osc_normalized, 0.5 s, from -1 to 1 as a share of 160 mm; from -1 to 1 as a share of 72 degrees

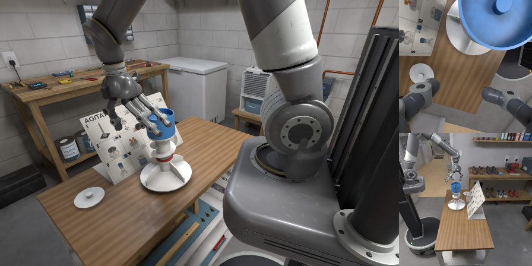R 527 -52 298, -3 -4 -100, -100 1 3, 61, tips 0 -52 176, 30 125 157, 0 33 161, -30 124 157. Base. Camera 104 422 605, 31 -81 -49, -94 -35 -1

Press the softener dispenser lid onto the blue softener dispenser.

[0.389, 0.357, -0.380, -0.029, -0.002, 0.101, 0.50, 0.000, 0.104, -0.107, 0.000, 0.000, 0.000, 0.000, 0.000, 0.001, 0.000, 0.000, 0.000, 0.000, 0.000, 0.000]
